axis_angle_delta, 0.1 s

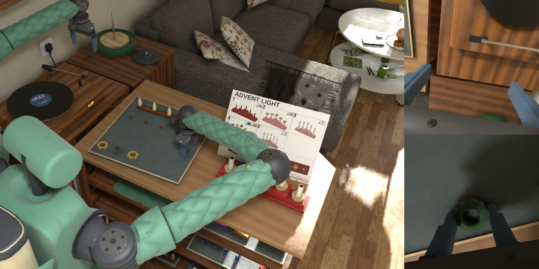R 750 -81 23, 0 0 -100, 100 3 0, 42. L 860 545 290, 0 0 -100, 0 100 0, 110. Camera -398 -708 1361, 66 32 -69, 49 -87 6

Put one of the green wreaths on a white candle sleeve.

right position: 0.1 -1.2 2.8; rotation: 0.39 -0.92 -0.08 0.1; gripper: 3.4
left position: 0.0 0.0 0.0
